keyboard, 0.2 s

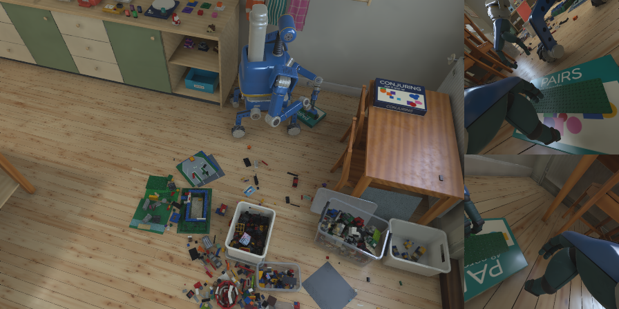R 696 1987 1886, -3 99 15, 96 7 -29, 60, tips 15 9 124, 21 84 125, 4 84 125. L 746 2040 2097, -5 100 -1, 17 2 98, 73, tips 15 -3 124, 21 -90 125, 4 -91 125. Base. Camera 2138, 1 80 60, 100 -1 0

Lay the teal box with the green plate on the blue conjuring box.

R> a2 f1 w1 L> d1 r1 q1 x1
